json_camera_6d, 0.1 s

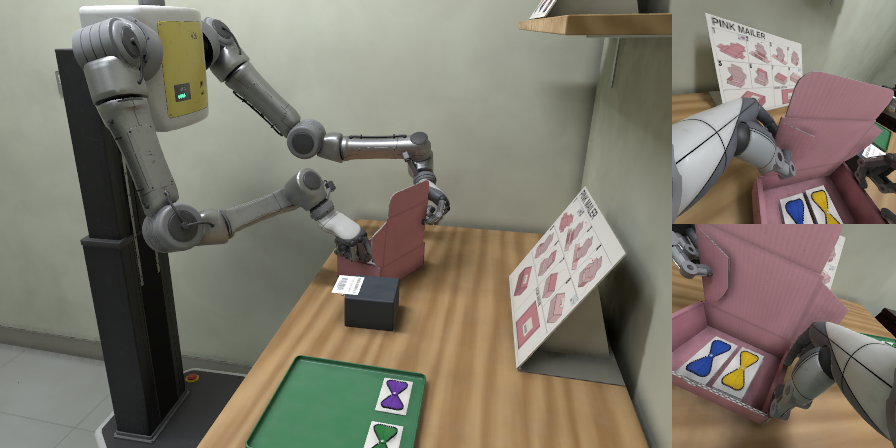R 51 93 1361, 17 83 53, 78 22 -59, 20, tips 15 23 119, 18 72 120, 7 47 78, -10 44 70. L 227 0 1420, -49 80 -34, -77 -21 60, 0, tips 18 -40 121, 20 -58 121, 7 -49 68, -11 -46 60. Base. Camera 1430, -1 -94 -35
{"right": {"position": [0.051, 0.093, 1.361], "rotation": [0.606, -0.515, 0.606, 0.776, 0.219, -0.591], "gripper": 0.020, "thumb": [0.015, 0.023, 0.119], "index": [0.018, 0.072, 0.120], "middle": [0.007, 0.047, 0.078], "ring": [-0.010, 0.044, 0.070]}, "left": {"position": [0.227, 0.000, 1.420], "rotation": [-0.408, -0.555, -0.725, -0.773, -0.213, 0.598], "gripper": 0.000, "thumb": [0.018, -0.040, 0.121], "index": [0.020, -0.058, 0.121], "middle": [0.007, -0.049, 0.068], "ring": [-0.011, -0.046, 0.060]}, "base": [0.000, 0.000, 0.000]}

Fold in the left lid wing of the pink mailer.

{"right": {"position": [0.052, 0.109, 1.365], "rotation": [0.610, -0.506, 0.610, 0.774, 0.215, -0.596], "gripper": 0.024, "thumb": [0.015, 0.022, 0.122], "index": [0.016, 0.079, 0.123], "middle": [0.007, 0.047, 0.078], "ring": [-0.011, 0.043, 0.069]}, "left": {"position": [0.229, 0.003, 1.421], "rotation": [-0.410, -0.547, -0.730, -0.773, -0.216, 0.597], "gripper": 0.000, "thumb": [0.018, -0.046, 0.119], "index": [0.021, -0.054, 0.119], "middle": [0.007, -0.048, 0.068], "ring": [-0.011, -0.046, 0.060]}, "base": [0.000, 0.000, 0.000]}
